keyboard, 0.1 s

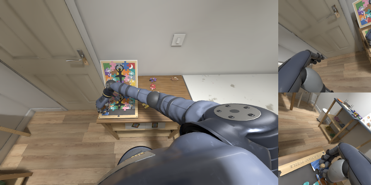R -255 664 310, 0 99 -10, -78 -7 -63, 7, tips 15 36 124, 24 59 126, 7 57 126, -10 40 65, -22 39 58. L -451 313 42, 0 100 0, 44 0 -90, 96, tips 15 12 123, 21 -106 124, 4 -106 125, -13 -107 122, -28 -104 102. Base. Head -26 54. Camera 698, 0 81 59, 100 0 0

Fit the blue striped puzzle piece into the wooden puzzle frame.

R> f2 x4
